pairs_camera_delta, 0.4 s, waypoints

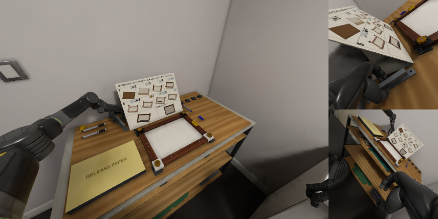R 468 281 314, 1 80 60, -75 -39 53, 30, tips 15 24 124, 23 69 126, 6 69 125, -10 40 66, -22 39 59. L -309 69 745, 3 81 59, -73 42 -53, 24, tips 15 -27 124, 24 -66 125, 6 -67 125, -10 -40 66, -21 -39 60. Base. Head 8 30. Camera 533, -1 -81 -58

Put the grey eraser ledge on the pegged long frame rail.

R: rotation rx=+0.1 ry=+0.0 rz=+0.0 grip=+1 thumb thumb_x=+0 thumb_y=+0 thumb_z=+0 middle middle_x=+0 middle_y=+0 middle_z=+0 ring ring_x=+0 ring_y=+0 ring_z=+0 little little_x=+1 little_y=+0 little_z=-1 | L: position x=+0 y=+9 z=+6 rotation rx=-0.5 ry=-0.3 rz=+0.4 grip=-1 thumb thumb_x=+0 thumb_y=+0 thumb_z=+0 index index_x=+0 index_y=+0 index_z=+0 middle middle_x=+0 middle_y=+0 middle_z=+0 ring ring_x=+0 ring_y=+0 ring_z=+0 little little_x=+0 little_y=+0 little_z=+0 | base forward=+0 left=+0 turn_left=+0.0 | head pan=-0.1 tilt=+0.0
